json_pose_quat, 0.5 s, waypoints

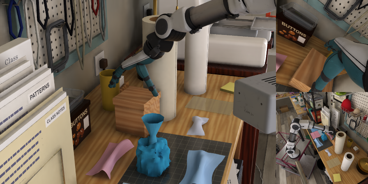R 858 230 132, 0 0 -100, 79 61 0, 96, tips 17 -27 117, 24 124 115, 4 125 121, -15 125 114. Camera -217 714 654, 83 -38 -41, -43 -90 -2
{"arm": {"position": [0.858, 0.230, 0.132], "rotation": [0.000, 0.443, 0.896, 0.002], "gripper": 0.096, "thumb": [0.017, -0.027, 0.117], "index": [0.024, 0.124, 0.115], "middle": [0.004, 0.125, 0.121], "ring": [-0.015, 0.125, 0.114]}}

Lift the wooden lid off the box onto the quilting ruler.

{"arm": {"position": [0.858, 0.230, 0.108], "thumb": [0.017, -0.029, 0.116]}}
